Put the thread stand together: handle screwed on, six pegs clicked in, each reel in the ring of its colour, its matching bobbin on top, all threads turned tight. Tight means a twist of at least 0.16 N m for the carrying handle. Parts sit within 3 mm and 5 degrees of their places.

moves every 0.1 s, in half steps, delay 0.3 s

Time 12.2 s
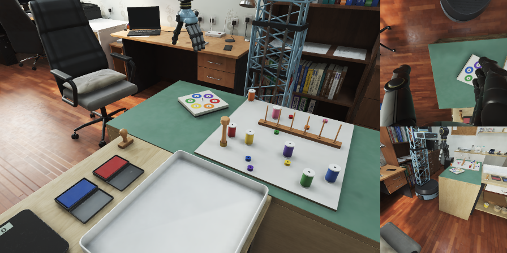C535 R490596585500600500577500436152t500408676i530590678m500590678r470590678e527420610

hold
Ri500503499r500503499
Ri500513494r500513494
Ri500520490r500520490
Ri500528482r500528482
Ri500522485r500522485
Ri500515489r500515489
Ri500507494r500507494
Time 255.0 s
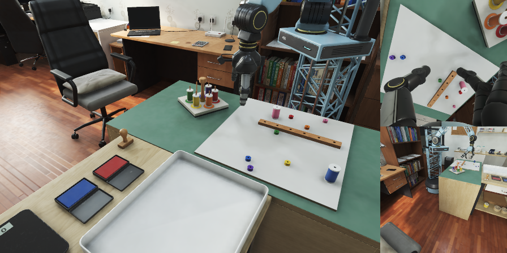C535 R550613461500600501509499600063t500456676i530624657m500542678r470624657e621469513

R586518403498502500500
R584516405498502500500
R582516405498504500500
R584518403
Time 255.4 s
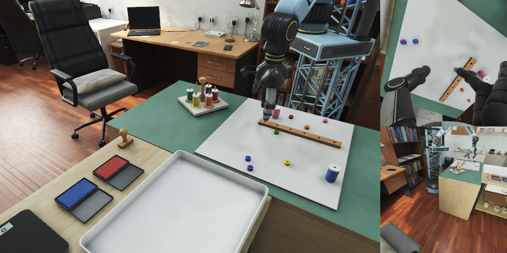C535 R571617437500600501512499599063t500456676i530624657m500542678r470624657e634476502

R586518403498502500500
R584518403498502500500
R584520403498502500500
R579522408498502502500
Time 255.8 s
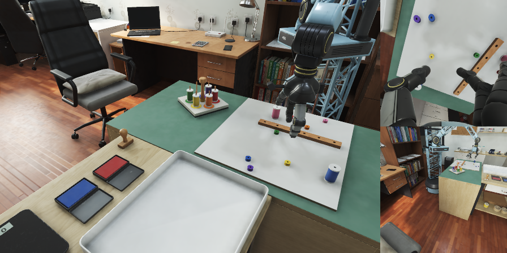C535 R587620419500600501514499599063t500456676i530624657m500542678r470624657e641482495

R574526415
R558528433498502500500
R541532452
R521530475
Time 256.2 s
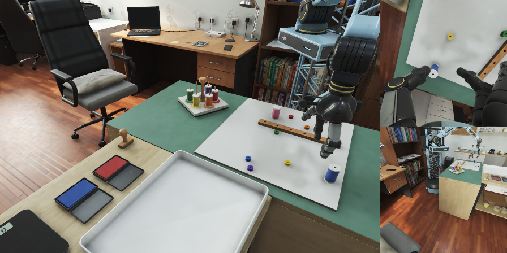C535 R606625397500600500516500599063t500456676i530624657m500542678r470624657e652497485

R505524493
R498512502
hold
hold
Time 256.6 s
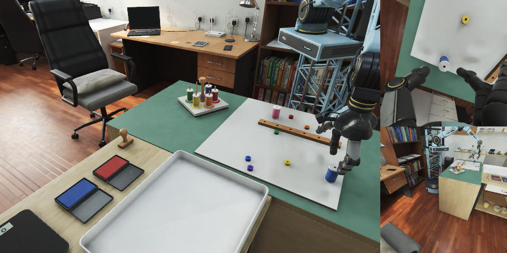C535 R612632390500600500517500599063t500456676i530624657m500542678r470624657e654504481

hold
hold
hold
hold
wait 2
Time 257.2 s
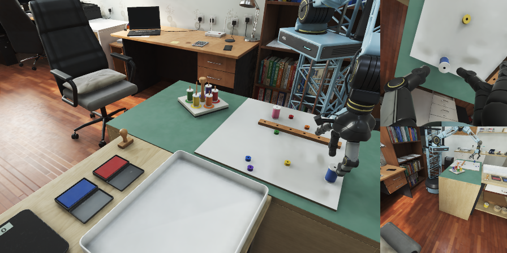C535 R612632391500600500517500599063t500456676i530624657m500542678r470624657e654504481

R504512503t500503500m500497500
R506524503t500507500m500493500
R506534501t500510500m500490500
R504536501t500512500m500488500
R502530500t500512500m500488500
R500520502t500512500m500488500
R500508502t500502499m500497499
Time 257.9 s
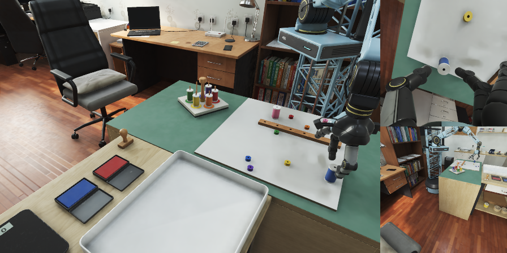C535 R613638391500600500517500599049t500462676i530624657m500535678r470624657e654507480

Rt500507498i500496504m500489497r500498502
Rt500513495i500493506m500480492r500494505
Rt500517494i500493506m500475490r500491508
Ri500492506r500491507
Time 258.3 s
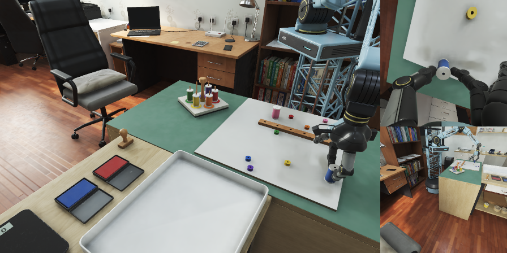C535 R613641391500600500517500599032t500471676i530624657m500526678r470624657e654509479

Rt500517495i500492506m500476491r500492506
Ri500492506r500492506
Ri500492505r500492505
Rt500516495i500492505r500493505
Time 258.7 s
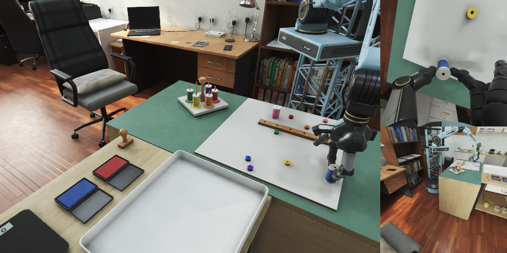C535 R613641391500600500517500599028t500473675i530616664m500524677r470615665e654509479

Ri500492505m500475490r500496502
R500496500i500492505r500496502
R498484502r500499500
R492468509i500497502r500496502
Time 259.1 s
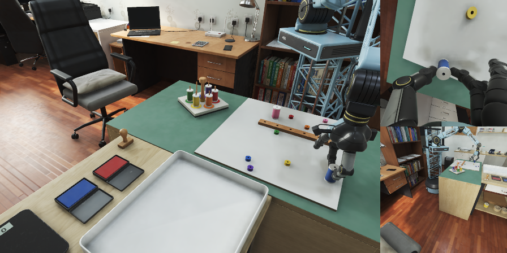C535 R613641391500600500517500599028t500473675i530606671m500524677r470607671e654509479

R473456538500504500500r500495502
R451450569500508500500
R434452590500510500500i500501499r500495502
R428456597502512500500r500495502
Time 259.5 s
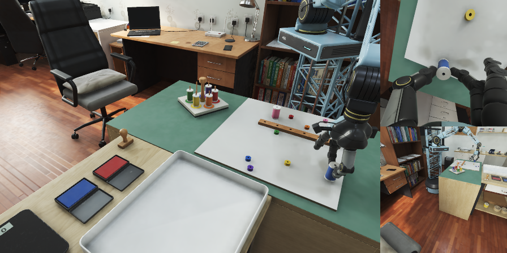C535 R612638392500600500517500599028t500473675i530600675m500524677r470604672e654506480

R426462601502514500500
R423464602502516500500i500498500
R421466604502518498500
R423468604502520498500i500496502
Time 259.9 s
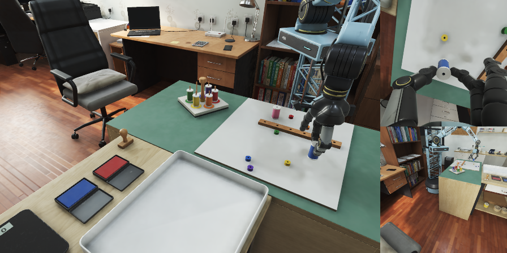C535 R600629409500600499524501597028t500473675i530600674m500524677r470597675e650491488

R423468602502520500500i500496502
R423466602502522500500
R423466602502522500500
R423468602502522500500
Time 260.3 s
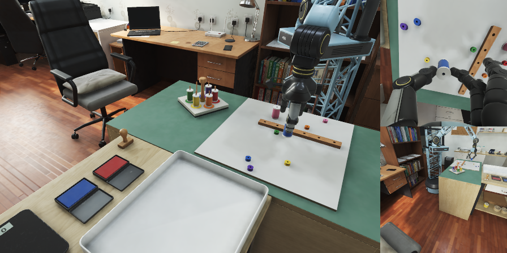C535 R583621430500600499536501593028t500473675i530598675m500524677r470595676e642479498

R425468603502522500500
R423468604502522500500
R423468602502522500500
R423466602502524500500e472480532
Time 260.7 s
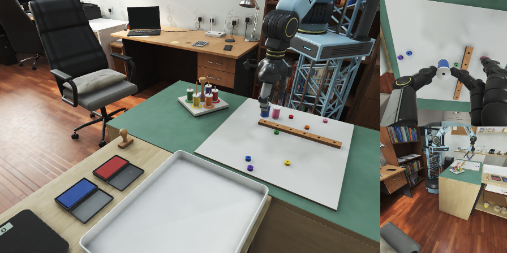C535 R565614455500600499552501585028t500473675i530595676m500524677r470595676e634469509

R425468603500524500500e470482531
R423468602500522500500
R423468602502520500500
R424468600502520500500
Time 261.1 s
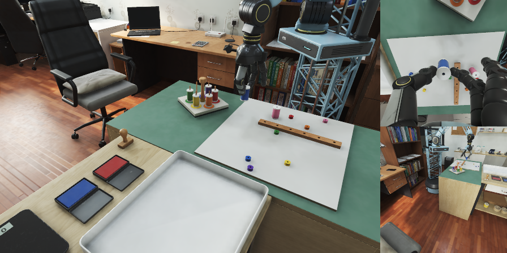C535 R550608474500600500564500577028t500473675i530595676m500524677r470595676e629464515

R424468600502520500500
R423466602500520500500
R423468602500518500500
R423468602502516500500
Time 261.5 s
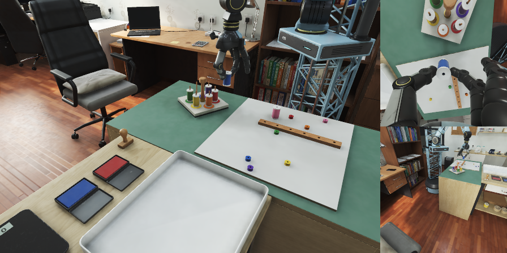C535 R532600498500600500577500564028t500473675i530595676m500524677r470595676e619461524

R423472602502516500500
R428486597500514500500
R446532574500510500500
R466578545500506500500
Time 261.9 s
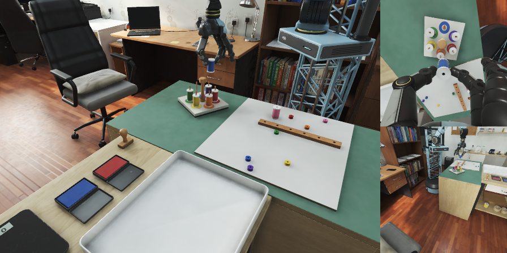C535 R516593519500600500584500554028t500473675i530595676m500524677r470595676e610460531

R484592520
R495578507
R502552502
R502532498
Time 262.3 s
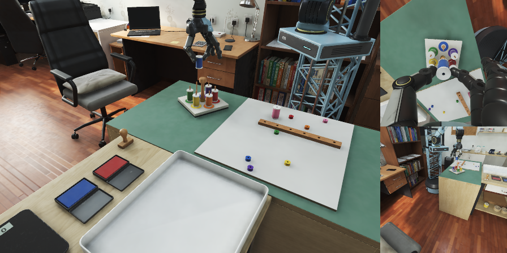C535 R505602533501600500588499548028t500473675i530595676m500524677r470595676e598467531

R500514498
hold
hold
hold
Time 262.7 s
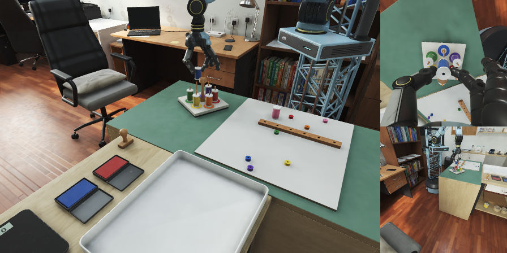C535 R505612533501600500588500548028t500473675i530595676m500524677r470595676e594470529

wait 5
R500500502
R499502506
R497504508
R497506508
R497506508
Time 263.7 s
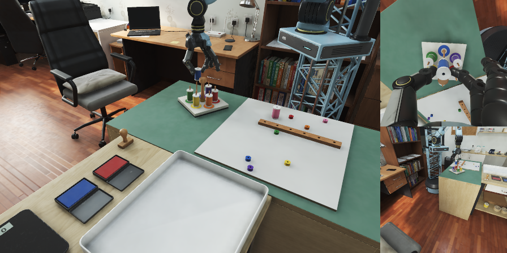C535 R505613534500600500588500548028t500473675i530595676m500524677r470595676e594471529

R497506508502500500500
R497506508
R497506508
R497506508
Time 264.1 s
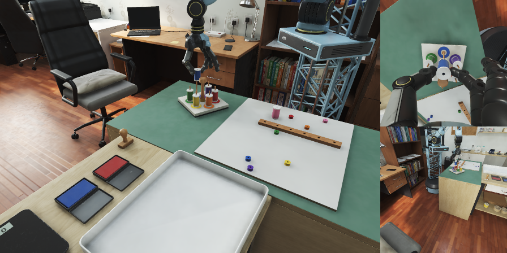C535 R504614535500600500588500548028t500473675i530595676m500524677r470595676e593471529

R497508506
R498508502
R500508500
R500506500
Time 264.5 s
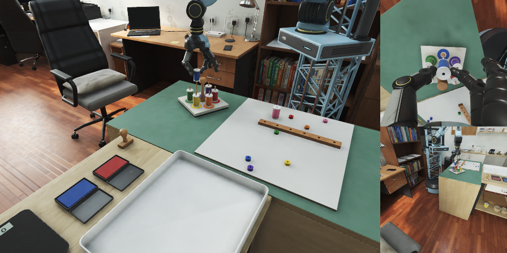C535 R504615537500600501588500548028t500473675i530595676m500524677r470595676e592472529

R500508500
R500508500
R502506502
R502504502
